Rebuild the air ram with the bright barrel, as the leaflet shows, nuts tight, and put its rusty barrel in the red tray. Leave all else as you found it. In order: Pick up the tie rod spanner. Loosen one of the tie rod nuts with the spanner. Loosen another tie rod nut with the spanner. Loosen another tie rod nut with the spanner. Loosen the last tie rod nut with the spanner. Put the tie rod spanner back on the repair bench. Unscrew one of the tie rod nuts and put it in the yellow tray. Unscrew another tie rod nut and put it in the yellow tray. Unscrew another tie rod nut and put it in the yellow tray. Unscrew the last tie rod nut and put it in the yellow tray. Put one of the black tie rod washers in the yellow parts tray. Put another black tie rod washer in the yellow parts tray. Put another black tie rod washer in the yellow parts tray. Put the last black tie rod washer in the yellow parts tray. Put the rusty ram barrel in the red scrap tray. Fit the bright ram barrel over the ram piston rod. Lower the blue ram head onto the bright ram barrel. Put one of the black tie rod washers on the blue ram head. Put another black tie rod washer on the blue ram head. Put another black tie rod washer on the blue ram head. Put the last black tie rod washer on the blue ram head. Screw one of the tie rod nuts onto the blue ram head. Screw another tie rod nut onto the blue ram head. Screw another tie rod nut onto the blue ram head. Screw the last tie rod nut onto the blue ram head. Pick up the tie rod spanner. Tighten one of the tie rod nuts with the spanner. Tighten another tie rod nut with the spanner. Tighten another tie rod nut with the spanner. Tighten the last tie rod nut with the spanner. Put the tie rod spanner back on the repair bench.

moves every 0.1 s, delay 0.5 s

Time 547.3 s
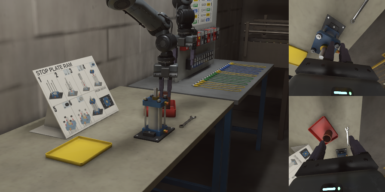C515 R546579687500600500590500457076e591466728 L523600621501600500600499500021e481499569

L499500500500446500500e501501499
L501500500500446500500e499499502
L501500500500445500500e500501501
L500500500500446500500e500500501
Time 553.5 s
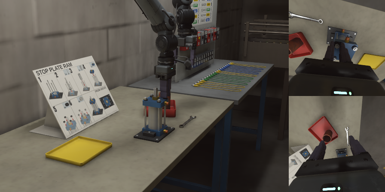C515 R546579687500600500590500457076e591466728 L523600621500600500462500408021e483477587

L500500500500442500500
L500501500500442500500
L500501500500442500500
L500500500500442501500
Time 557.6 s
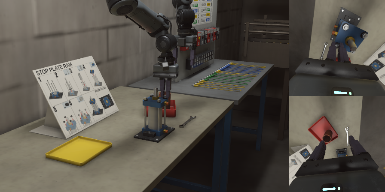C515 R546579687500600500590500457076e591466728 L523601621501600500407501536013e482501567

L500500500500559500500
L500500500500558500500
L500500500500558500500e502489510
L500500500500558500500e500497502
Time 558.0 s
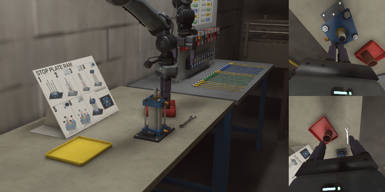C515 R546579687500600500590500457076e591466728 L523601621500600500470500595013e480494573

L500500500501558500500e500500500
L500500500501559500500e500500500
L500500500500559500500e500500500
L500500500500558500500e500501499
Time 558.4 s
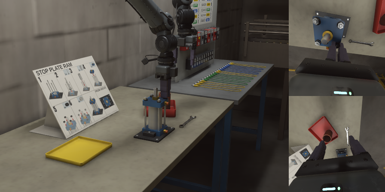C515 R546579687500600500590500457076e591466728 L523601621500600500556500583013e481484581

L500500500500558500500e500502498
L500500500500558500500e500499501
L500500500500559500500e500498502
L500500500500559500500e501497503
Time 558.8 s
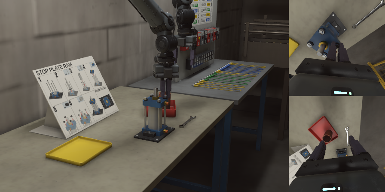C515 R546579687500600500590500457076e591466728 L523601621500600500600500508013e481483582

L500500500500558500500e501498502
L500500500500558500500
L500500500500555500510e505485513
L500500500500534500508
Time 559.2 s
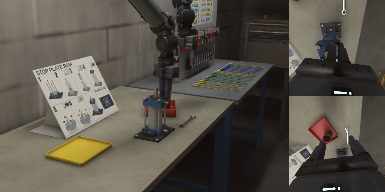C515 R546579687500600500590500457076e591466728 L523601621500600500569500427013e481484582

hold
hold
L500500500500500500500
hold
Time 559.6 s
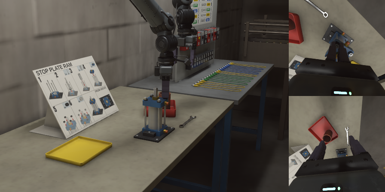C515 R546579687500600500590500457076e591466728 L523601621500600500486500401013e482481584

hold
hold
L500500500500475500500
L500500500500450500500
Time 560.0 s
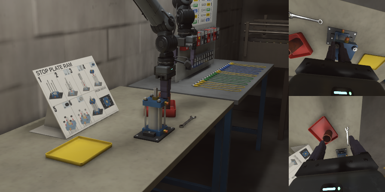C515 R546579687500600500590500457076e591466728 L523601621500600500457500410022e483478586

L499500499500442500500
L500500500500442500500
L500501500499442500500
L500501500500442500500
L500500500500441501500
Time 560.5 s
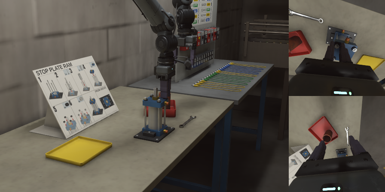C515 R546579687500600500590500457076e591466728 L523601621500600500471500404021e482480585

L500500500500441501500
L500500500500442500500
L500500500500442500500
L500500500500442500500
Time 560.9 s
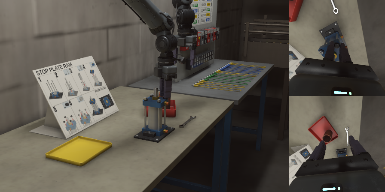C515 R546579687500600500590500457076e591466728 L523601621501600500556499417021e480490576

L501500500500442500500
L500501500500442501500
L500501500500442501500
L500500500500441500500e508515491
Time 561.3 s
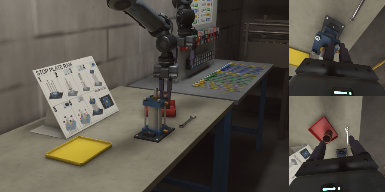C515 R546579687500600500590500457076e591466728 L523601621500600500600500493021e482499568

L500500500500442500500e504507496
L500500500500442500500e500500501
L500500501500441500500e500499501
L500500500500442500500e501501500
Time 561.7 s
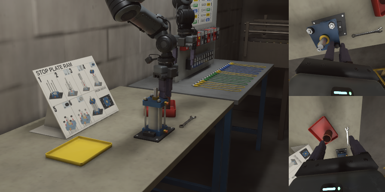C515 R546579687500600500590500457076e591466728 L523601621500600500568500574021e485508562

L500500500500442500500e500499501
L500500500500441500500e500499502
L500500500500442500500e501501500
L500500500500442500500e500500501
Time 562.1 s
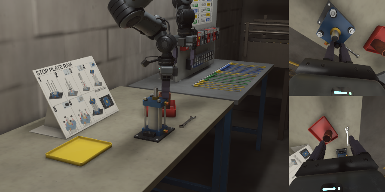C515 R546579687500600500590500457076e591466728 L523601621500600500484500599021e487511560

L500500500500441500500e499498502
L500499500500441500500e502502499
L500500500500442500500
L500501500500442500500
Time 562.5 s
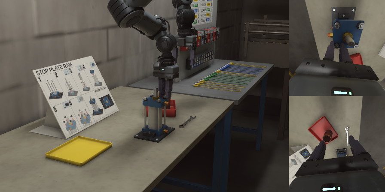C515 R546579687500600500590500457076e591466728 L523601621500600500413500549021e487511560

L500500499500445500488e510513492
L500500500500466500500
L500500500500489500500
hold
